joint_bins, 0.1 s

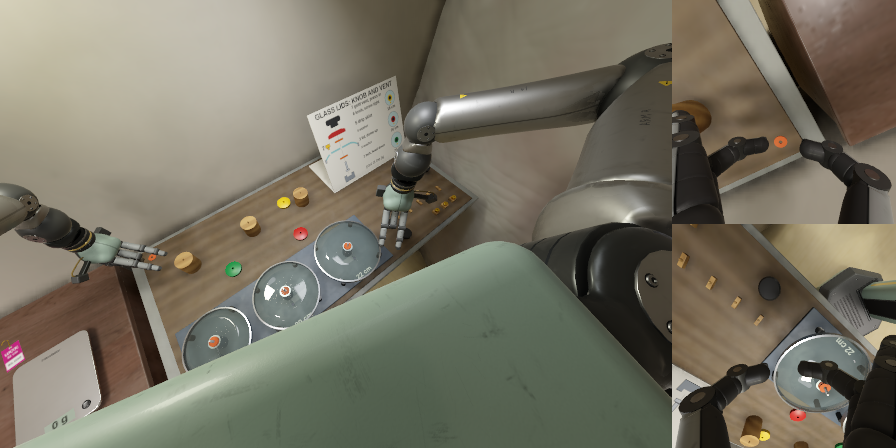R joints 104 65 -122 126 -70 -7 -2, 392 -318 156, 1 0 -100, -87 50 0, 28, tips 0 -24 128, 23 102 129, 0 22 131, -23 100 131. L joints 85 48 -113 61 -65 10 -4, 585 464 80, -1 0 -100, 34 94 -1, 31, tips 0 25 129, 23 -100 132, 0 -23 131, -23 -102 129. Torso joints 821. Base. Camera 115 -25 734, 47 -20 -86, -38 -92 0

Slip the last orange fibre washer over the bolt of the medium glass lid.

128 128 128 128 128 128 128 58 128 128 128 128 128 128 128 128 128 128 128 128 123 114 125 107 131 136 119 63 128 128 128 128 128 128 128 128 128 128 128 128 128 128 128 128
